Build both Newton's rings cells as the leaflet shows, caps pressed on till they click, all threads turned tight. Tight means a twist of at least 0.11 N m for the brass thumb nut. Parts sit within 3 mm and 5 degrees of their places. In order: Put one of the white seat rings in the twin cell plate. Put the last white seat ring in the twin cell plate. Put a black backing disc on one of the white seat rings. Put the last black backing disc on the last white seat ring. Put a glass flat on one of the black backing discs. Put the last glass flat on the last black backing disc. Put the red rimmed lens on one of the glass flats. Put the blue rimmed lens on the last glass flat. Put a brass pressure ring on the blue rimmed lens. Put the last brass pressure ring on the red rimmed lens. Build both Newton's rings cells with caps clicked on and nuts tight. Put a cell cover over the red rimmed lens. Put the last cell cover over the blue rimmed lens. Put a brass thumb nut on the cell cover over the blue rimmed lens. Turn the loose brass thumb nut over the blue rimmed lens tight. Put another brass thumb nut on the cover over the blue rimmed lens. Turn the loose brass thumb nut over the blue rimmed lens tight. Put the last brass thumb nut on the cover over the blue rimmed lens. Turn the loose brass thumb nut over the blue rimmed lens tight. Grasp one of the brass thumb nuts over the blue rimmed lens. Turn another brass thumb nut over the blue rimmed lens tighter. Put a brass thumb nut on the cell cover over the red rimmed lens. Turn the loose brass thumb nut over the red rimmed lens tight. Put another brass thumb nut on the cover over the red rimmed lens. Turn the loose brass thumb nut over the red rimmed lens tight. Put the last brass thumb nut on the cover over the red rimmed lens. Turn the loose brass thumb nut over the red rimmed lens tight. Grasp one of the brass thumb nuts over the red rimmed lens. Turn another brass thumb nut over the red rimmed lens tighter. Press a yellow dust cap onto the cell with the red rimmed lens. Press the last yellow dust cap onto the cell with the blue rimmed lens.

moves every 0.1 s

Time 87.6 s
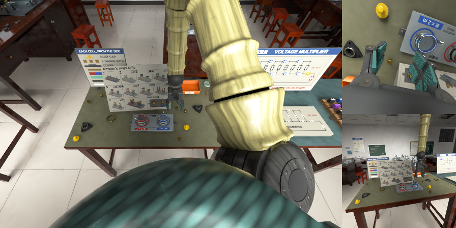C554 R510680403500600500400500500066e513504381 E462554

R547507512
R548507512
R548508514
R548508514
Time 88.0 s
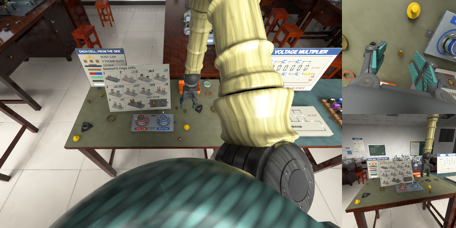C554 R529683409500600500400500500066e532508387 E462554

R547507513
R547507513
R547507514
R548507514
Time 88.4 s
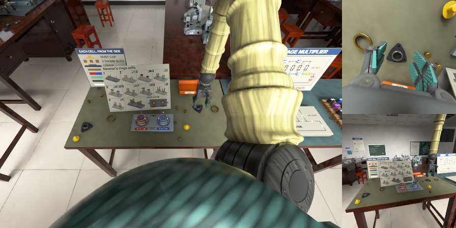C554 R553687416500600500400500500066e551512389 E462554

R547507513
R545507513
R540506511
R531504508
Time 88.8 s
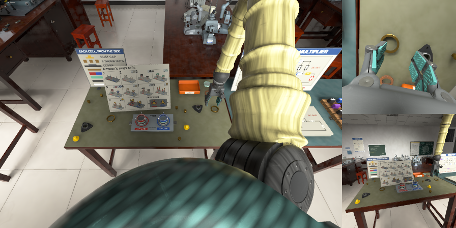C554 R573691421500600500400500500066e567517389 E462554

R519503505
R509501503
hold
hold
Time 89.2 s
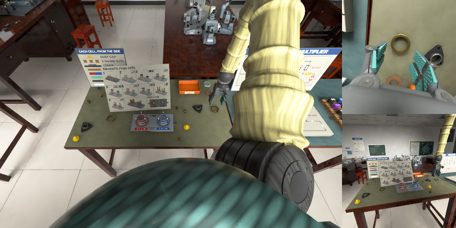C554 R578692423500600500400500500066e571519388 E462554

hold
R500504500
R500511500
R500519501
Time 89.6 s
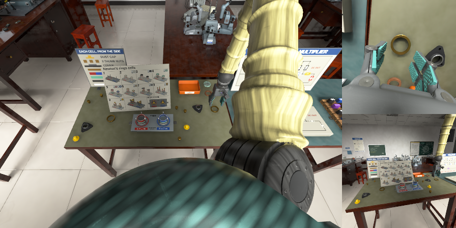C554 R578694423500600500400500500066e571521390 E462554

R500523501
R500519500
R500513499
R500506499
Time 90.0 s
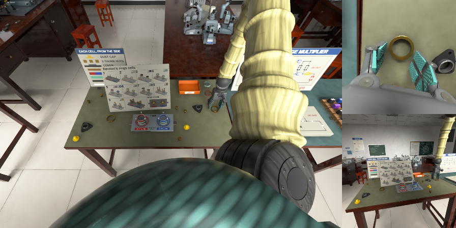C554 R579703423500600500400500500066e571529392 E462554

hold
hold
R499499500500500500480
hold
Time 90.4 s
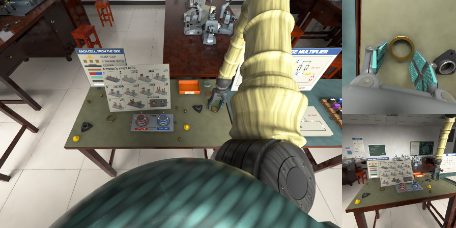C554 R578703424500600500400500500060e572529392 E462554

hold
hold
R500499499
hold
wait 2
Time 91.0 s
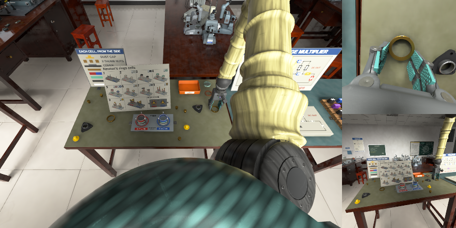C554 R579703423500600500400500500055e572529392 E462554

R499491499
R495482498
R481479494
R465481489500500500500
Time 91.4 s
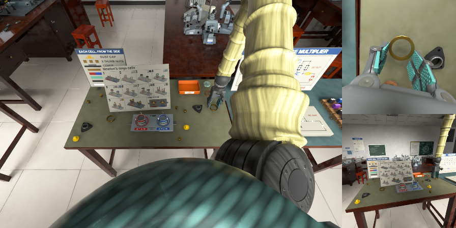C554 R574698422500600500400500500055e568523391 E462554

R453483486
R449485484
R448486484
R449487484
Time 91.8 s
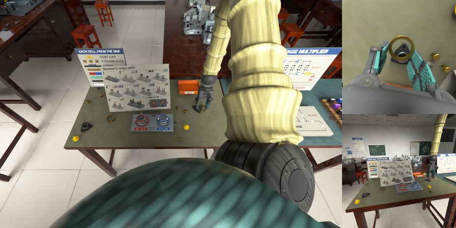C554 R551690415500600500400500500055e550515390 E462554

R449488484
R450490485
R451490486
R450488485
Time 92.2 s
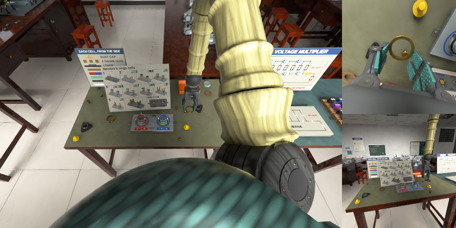C554 R528686409500600500400500500055e531510387 E462554

R448486484
R449486484
R450488485
R450489485
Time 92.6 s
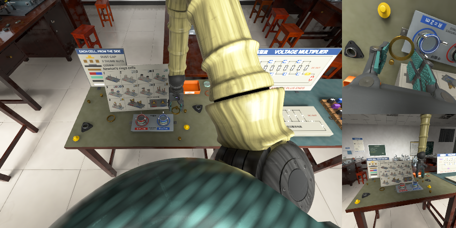C554 R506680402500600500400500500055e512505381 E462554

R451493486
R455497486
R469506490
R485512496
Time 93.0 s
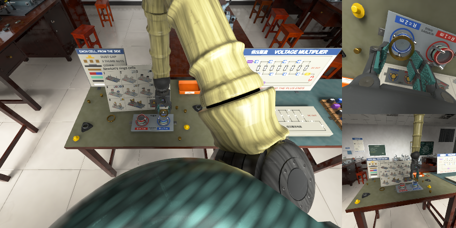C554 R490681398500600500400500500055e496504376 E462554

R496509499
R500503500
hold
hold
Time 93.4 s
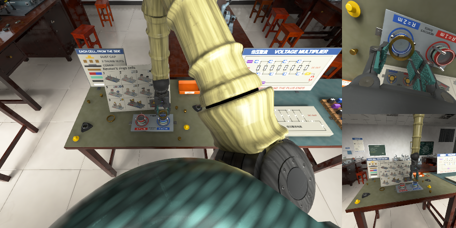C554 R489682397500600500400500500055e495507376 E462554

R499504499
R500510500
R501513501
R500513500
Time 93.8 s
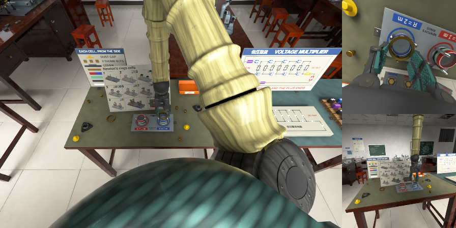C554 R489687397500600500400500500055e495510378 E462554

R499511499
R500508499
R500505499
R500501500
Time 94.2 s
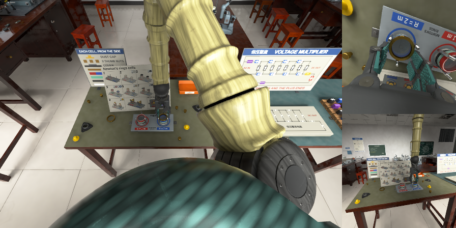C554 R489690397500600500400500500055e494514380 E462554

hold
hold
R500500499500500500511
hold
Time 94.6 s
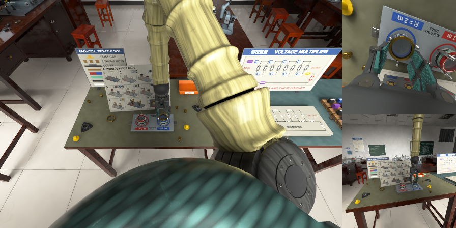C554 R489690397500600500400500500056e495514380 E462554

hold
hold
R499498500
R499491500
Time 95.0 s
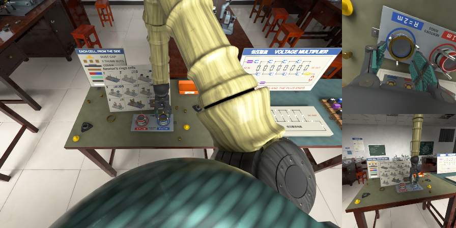C554 R489690397500600500400500500066e495513380 E462554

R498482500
R487475500
R474473501
R459483503500501499500
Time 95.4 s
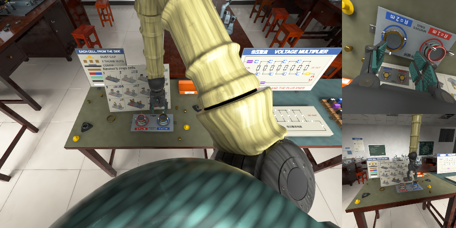C554 R483680398499600500400499500066e491505373 E462554

R448494504500502499500
R445500504
R445500505500501500500
R445500504501502501500e460511477
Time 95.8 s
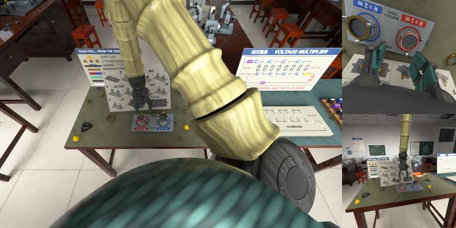C554 R460679400501600499400501503066e473507363 E462554

R446500503501502501500e463512477
R445500504500501500500e466513478
R445500505500501500500
R446500504500502501500
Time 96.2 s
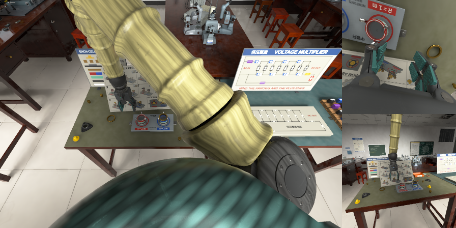C554 R435679402501600500400501505066e457514353 E462554

R446500504501502501500
R446501504501502500500
R447504504
R454516503500501501500e486529500
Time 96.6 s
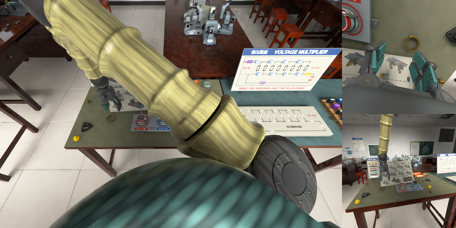C554 R412680404501600500400501508066e444523345 E462554

R465527502e491533507
R481528502e493530507
R493522501e497520506
R499511500
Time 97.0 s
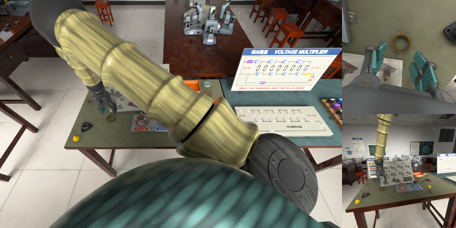C554 R401691404500600500400500508066e441535347 E462554

hold
R501500500
hold
hold
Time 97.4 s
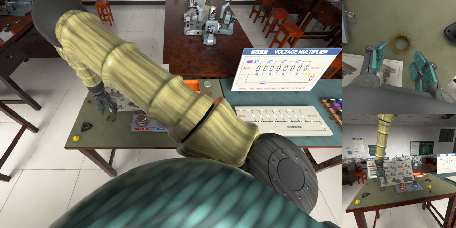C554 R401692404500600500400500508066e441536347 E462554

hold
R500504500
R500511500
R500519499
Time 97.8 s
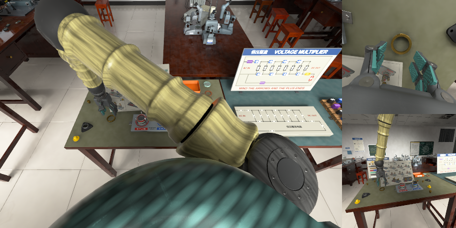C554 R401695404500600500400500508066e441538348 E462554

R499523499
R499520499
R500513500
R501507499
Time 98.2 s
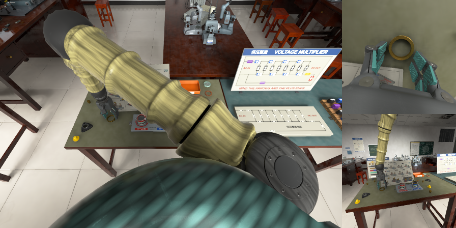C554 R401703404500600500400500508066e440545349 E462554

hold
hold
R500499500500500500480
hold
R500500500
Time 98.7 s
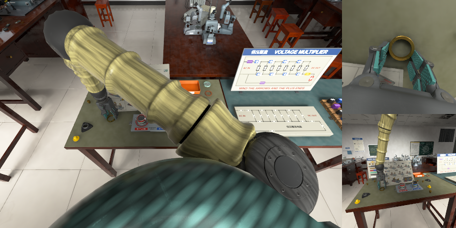C554 R401703404500600500400500508055e440545349 E462554

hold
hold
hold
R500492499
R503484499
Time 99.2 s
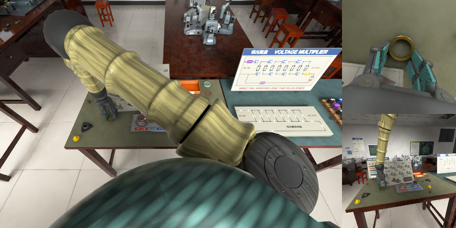C554 R401702404500600500400500508055e440544349 E462554

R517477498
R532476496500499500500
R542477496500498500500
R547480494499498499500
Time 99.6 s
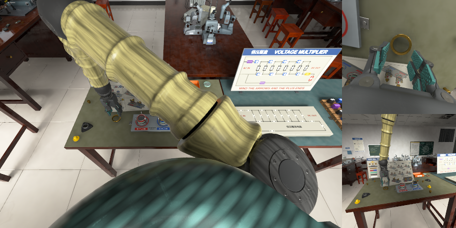C554 R411693403499600501400499507056e446530351 E462554

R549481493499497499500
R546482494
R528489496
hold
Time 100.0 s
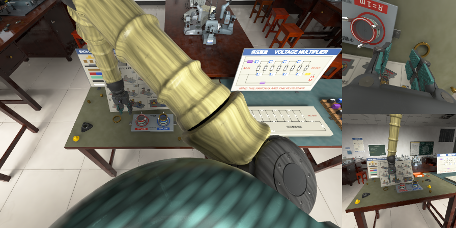C554 R431685400499600501400499504046e455518355 E462554

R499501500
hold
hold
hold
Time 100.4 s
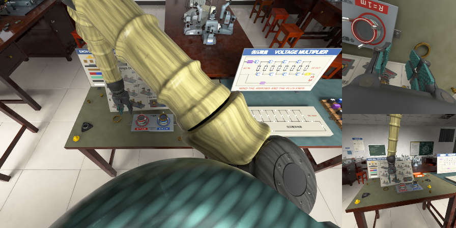C554 R431685400500600500400500504046e455519355 E462554

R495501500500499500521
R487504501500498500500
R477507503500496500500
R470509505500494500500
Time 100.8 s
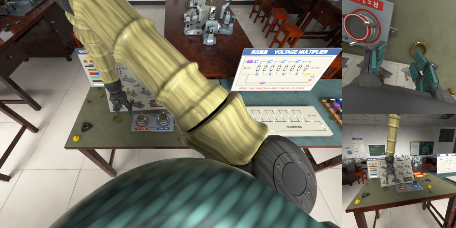C554 R427686401500600500400500502067e453522354 E462554

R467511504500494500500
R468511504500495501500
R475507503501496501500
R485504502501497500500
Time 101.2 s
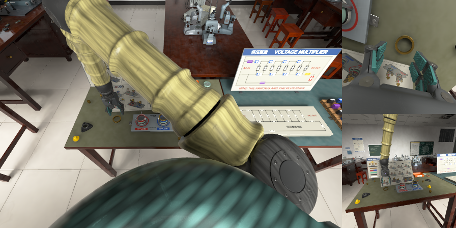C554 R412691403500600500400500493067e447530352 E462554

R493502500
hold
hold
hold
R500499500
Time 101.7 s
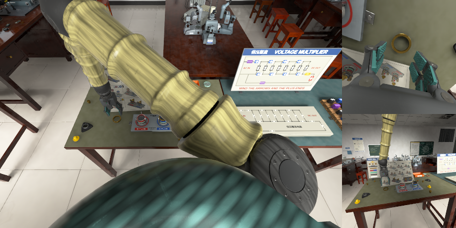C554 R410692403500600500400500492067e446531351 E462554

R500500500
R500505500
R500511500
R499518500500499501500
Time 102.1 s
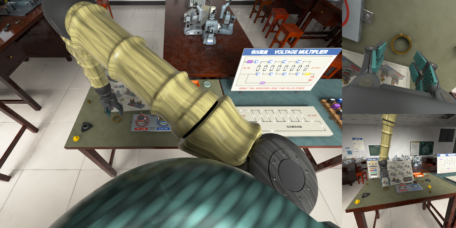C554 R410695403500600500400500492067e446533352 E462554

R499522500
R500520500
R500513500500500500500
R500506500
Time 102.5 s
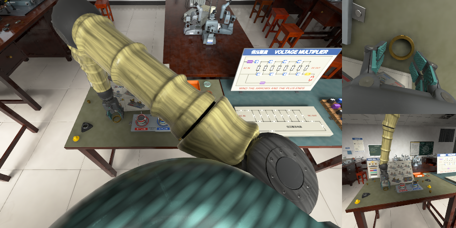C554 R410703403500600500400500491067e445540354 E462554

R500501500
hold
R500500500500500500479
hold
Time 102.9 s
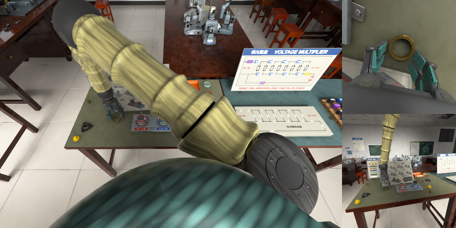C554 R410703403500600500400500491059e445541354 E462554

hold
hold
hold
hold
R506495499
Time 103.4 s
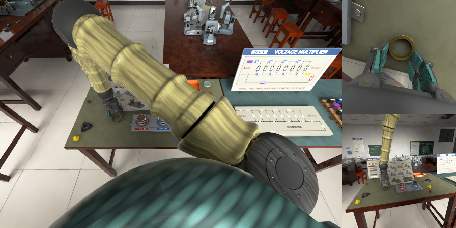C554 R410703403500600500400500491055e445541354 E462554

R513490498500501500500
R523482497
R531476495500502500500
R536471495
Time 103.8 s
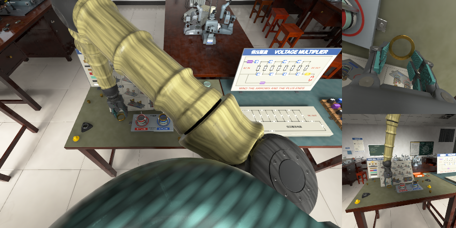C554 R422694402499600501400499493055e450531356 E462554

R538470495499502499500
R538471495499503499500
R539471495
R540470494499502500500
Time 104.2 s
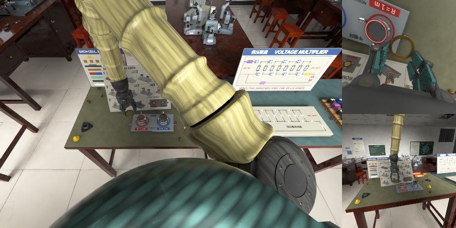C554 R439681399499600500400499496055e460515358 E462554

R540473495499503500500
R536490496
R530507496499501499500
R518516498500501499500
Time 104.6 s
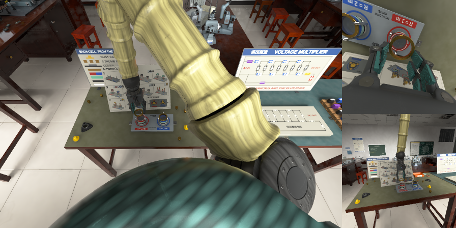C554 R452678398499600500400499499055e470507362 E462554

R507515500
R501508500
hold
hold
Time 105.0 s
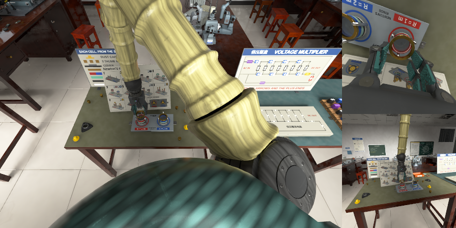C554 R454682398500600500400500500055e470510364 E462554

R500500499
hold
hold
R499504500
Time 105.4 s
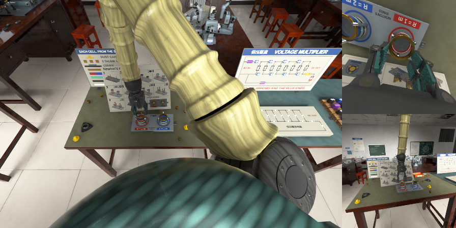C554 R454683398500600500400500500055e470510364 E462554

R499510500
R499513500
R499513500
R500511500
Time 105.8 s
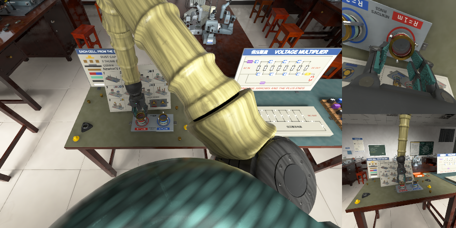C554 R454688398500600500400500500055e469515365 E462554

R500509499
R500505500
hold
hold
hold
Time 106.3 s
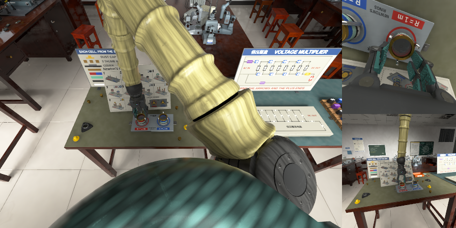C554 R454690398500600500400500500055e469517367 E462554

R500501499500500500511
hold
hold
hold
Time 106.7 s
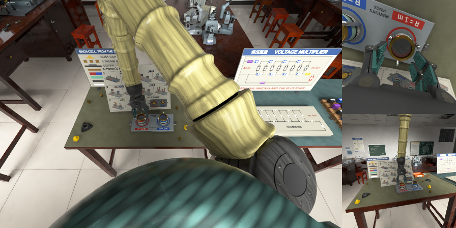C554 R454690398500600500400500500066e469517367 E462554

R500495500
R500488500
R494480499500497500500
R485474497500491500500
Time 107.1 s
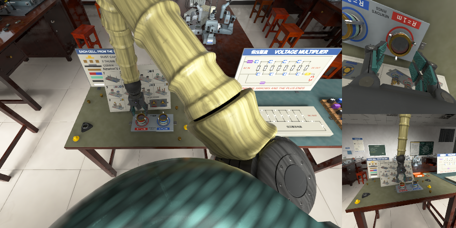C554 R452684397499600500400499496066e469513365 E462554

R473479495500484500484
R460492494500477500500
R452504492500472499500
R449508493500471500500
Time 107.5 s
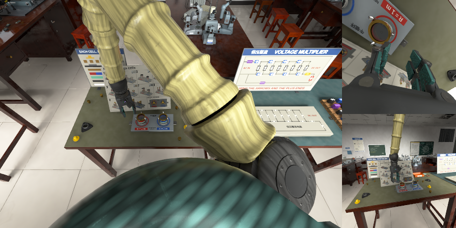C554 R434682394500600500408500460050e463512358 E462554

R450507492500471500500
R451505492500471500500
R451506492500472501500
R450506492500471501500
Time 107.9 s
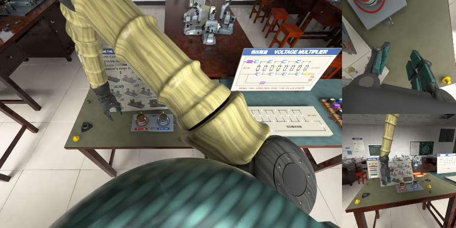C554 R412684391500600500435500424050e455519355 E462554

R451507492500471500500
R451506492500472501500
R451506491499472501500
R450506492500471501500
